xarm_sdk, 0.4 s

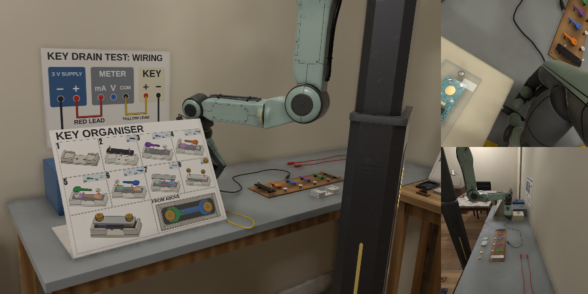R 414 -33 833, 23 34 -91, -51 -76 -41, 0, tips 22 43 129, 25 66 132, 8 54 76, -14 52 67. Base. Camera -212 1064 1265, 44 -87 -23, -89 -45 3
arm.set_servo_cartesian([413.9, -33.1, 832.7, -156.1, -0.1, -33.7])
arm.set_gripper_position(0)
arm.move_thumb(22.2, 43.1, 129.0)
arm.move_index(24.6, 65.8, 131.7)
arm.move_middle(8.5, 54.2, 76.2)
arm.move_ring(-14.2, 52.0, 67.2)
base.move(0.0, 0.0, 0.0)

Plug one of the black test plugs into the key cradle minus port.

arm.set_servo_cartesian([411.9, -32.4, 836.4, -155.6, -0.1, -33.7])
arm.set_gripper_position(1)
arm.move_thumb(26.4, 65.7, 116.3)
arm.move_index(30.5, 42.8, 112.8)
arm.move_middle(8.4, 54.2, 76.2)
arm.move_ring(-14.2, 52.0, 66.9)
